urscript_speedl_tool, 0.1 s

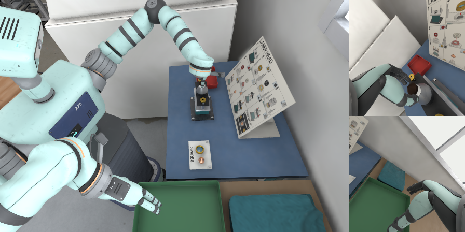R -135 449 83, 0 100 0, 91 0 -41, 81, tips 13 -10 103, 18 89 104, 3 90 105. L 62 593 598, 0 100 0, -3 0 -100, 36, tips 13 -15 105, 17 -64 106, 3 -64 105. Base. Camera 801, -9 82 57, 99 11 0

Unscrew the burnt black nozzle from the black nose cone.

speedl(in_tool([0.000, 0.000, 0.000, 0.00, 0.00, 0.00]), a=5) # right
rq_move(0) # right
set_thumb([0.000, 0.000, 0.000]) # right
set_index([0.000, 0.000, 0.000]) # right
set_middle([0.000, 0.000, 0.000]) # right
speedl(in_tool([-0.003, 0.003, 0.024, 0.01, -0.01, 0.33]), a=5) # left
rq_move(142) # left
set_thumb([0.000, 0.000, 0.000]) # left
set_index([0.000, 0.000, 0.000]) # left
set_middle([0.000, 0.000, 0.000]) # left
set_base([0.000, 0.000, 0.00])
